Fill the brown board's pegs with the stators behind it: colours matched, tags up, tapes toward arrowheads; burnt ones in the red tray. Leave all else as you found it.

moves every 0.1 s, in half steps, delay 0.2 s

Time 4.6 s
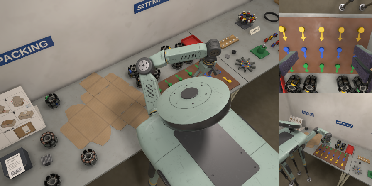C555 R589748456500600500417500445102e505717448

R379498547e404498446
R380508546e412506448
R380532546501502501500e414510442
R379552547e418514438
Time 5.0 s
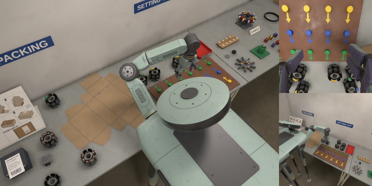C555 R564747466501600500416501445093e484718437

R382564544e427516437
R379572544e434532444
R380574546e444538451
R382576547e454522450
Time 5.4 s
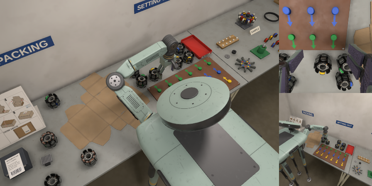C555 R537761476501600500416501446093e467723423

R385576544e463520455
R396570538e470532468
R418556529e479536482
R449534521501502501500
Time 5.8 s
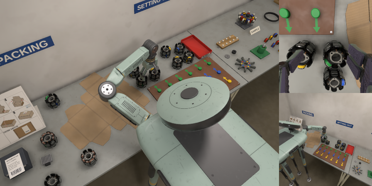C555 R512777485501600500416501446093e458730414

R476516510
hold
hold
hold
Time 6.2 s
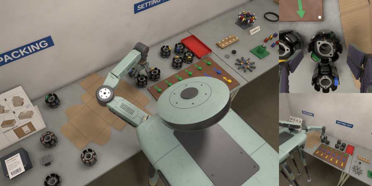C555 R505782488500600500415501447093e456733412

hold
hold
R501518501
R500538500
R500542500
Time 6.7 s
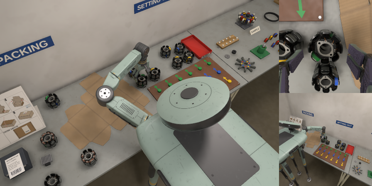C555 R505782488500600501415500447093e456734413

R500532500
R501518499
hold
R500500500
